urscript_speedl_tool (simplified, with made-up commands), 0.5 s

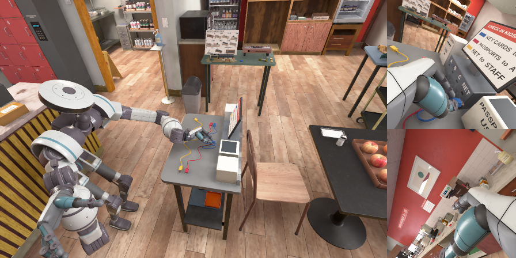R -345 533 232, 95 -3 -32, -32 -6 -94, 119, tips 21 -14 152, 30 130 154, 6 130 155. L 64 937 969, 80 55 -23, -26 -3 -97, 0, tips 22 -46 153, 24 -72 154, 9 -56 79. Base. Camera 1023, -4 65 76, 100 6 0

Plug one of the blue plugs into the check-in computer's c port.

right: speedl(in_tool([0.000, 0.000, 0.000, 0.00, 0.00, 0.00]), a=5)
right: rq_move(0)
right: set_thumb([0.000, 0.000, 0.000])
right: set_index([0.000, 0.000, 0.000])
right: set_middle([0.000, 0.000, 0.000])
left: speedl(in_tool([-0.005, -0.150, 0.011, 0.17, 0.01, -0.13]), a=5)
left: rq_move(255)
left: set_thumb([0.000, -0.002, -0.001])
left: set_index([0.001, 0.002, 0.000])
left: set_middle([0.000, 0.000, 0.000])
set_base([0.000, 0.000, 0.000])
